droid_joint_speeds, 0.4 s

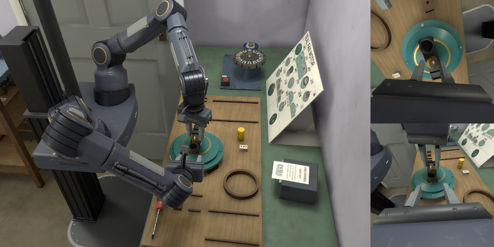R joints 50 44 28 91 23 72 -127, 453 -238 134, 1 91 -42, 100 -1 0, 52. L joints -18 62 36 78 -49 71 -45, 455 -108 118, -1 0 -100, -92 39 0, 36. Torso joints 529. Base. Camera 605 -986 958, -15 74 -66, 99 15 -6

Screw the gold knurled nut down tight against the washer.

[0.00, 0.00, 0.00, 0.00, 0.00, 0.00, 0.00, 0.52, -0.21, -0.12, -0.37, 0.00, 0.32, -0.15, 1.98, 0.67, 0.001, 0.000, 0.000, 0.000]
